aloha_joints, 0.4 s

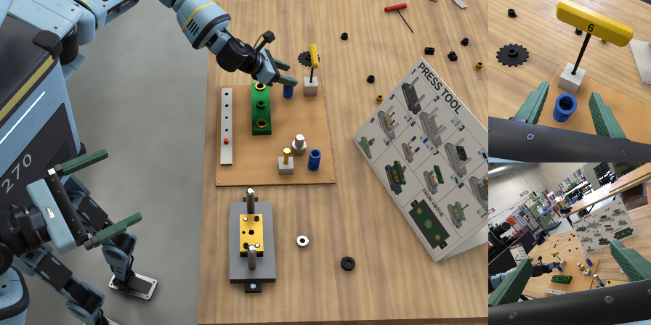R joints 62 31 -15 137 -114 68 37, 410 -86 454, 56 83 -9, 77 -55 -33, 110. L joints 83 83 -98 102 18 -51 -84, 481 611 88, 64 49 -59, 62 -79 1, 58. Torso joints 501. Base. Camera 771 -382 1102, -24 52 -82, 93 38 -3
[1.441, 1.456, -1.713, 1.787, 0.318, -0.884, -1.462, 0.53, 1.077, 0.537, -0.270, 2.385, -1.994, 1.194, 0.641, 1.00, 0.501, 0.000, 0.000, 0.000]

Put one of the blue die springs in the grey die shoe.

[1.385, 1.415, -1.728, 1.735, 0.250, -0.855, -1.378, 0.53, 1.077, 0.537, -0.270, 2.386, -1.994, 1.194, 0.641, 1.00, 0.501, 0.000, 0.000, 0.000]
